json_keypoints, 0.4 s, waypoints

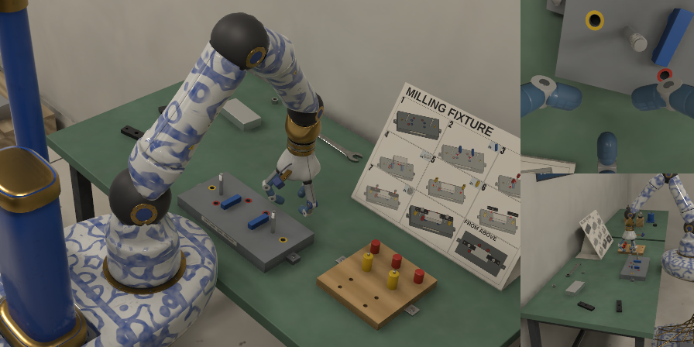R 446 -23 84, -1 2 -100, 23 97 2, 45, tips 0 -31 133, 26 15 133, -26 15 133. Base. Camera -577 -969 1196, 56 58 -60, 74 -67 4
{"arm": {"points": [447.3, -25.7, 203.8, 438.6, -54.5, 83.2, 453.5, 8.6, 84.5], "thumb": [0.0, -30.9, 132.7], "index": [26.0, 15.0, 132.9], "middle": [-26.3, 15.1, 132.7]}, "base": [0.0, 0.0, 0.000]}

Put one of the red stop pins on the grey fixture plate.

{"arm": {"points": [515.2, -176.7, 201.4, 499.0, -204.3, 81.3, 530.0, -147.4, 81.5], "thumb": [0.0, -30.2, 133.5], "index": [26.2, 15.0, 132.9], "middle": [-26.5, 15.2, 132.9]}, "base": [0.1, -0.2, 0.000]}
